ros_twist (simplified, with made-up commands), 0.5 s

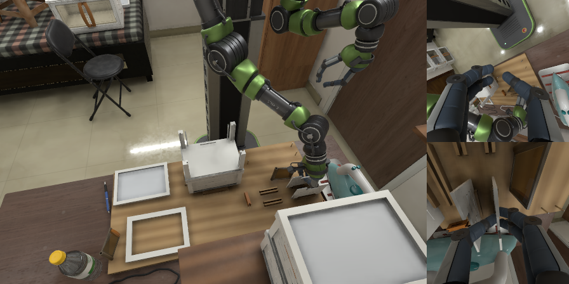R 515 123 92, -13 14 -98, -99 -1 13, 0, tips 0 -8 144, 12 7 146, -12 6 146. L 277 229 323, -23 -45 -86, 59 64 -49, 15, tips 0 16 146, 12 -15 146, -12 -15 146. Base. Camera 833 -278 842, -59 12 -80, 21 98 -1

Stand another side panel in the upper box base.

right_twist: {linear: {x: 0.014, y: -0.050, z: 0.143}, angular: {x: 0.00, y: 0.00, z: -0.15}}
right_gripper: {position: 0.000}
right_thumb: {thumb_x: 0.000, thumb_y: 0.000, thumb_z: 0.000}
right_index: {index_x: 0.000, index_y: 0.000, index_z: 0.000}
right_middle: {middle_x: 0.000, middle_y: 0.000, middle_z: 0.000}
left_twist: {linear: {x: 0.000, y: 0.000, z: 0.000}, angular: {x: 0.00, y: 0.00, z: 0.00}}
left_gripper: {position: 0.015}
left_thumb: {thumb_x: 0.000, thumb_y: 0.000, thumb_z: 0.000}
left_index: {index_x: 0.000, index_y: 0.000, index_z: 0.000}
left_middle: {middle_x: 0.000, middle_y: 0.000, middle_z: 0.000}
cmd_vel: {linear: {x: 0.000, y: 0.000}, angular: {z: 0.000}}
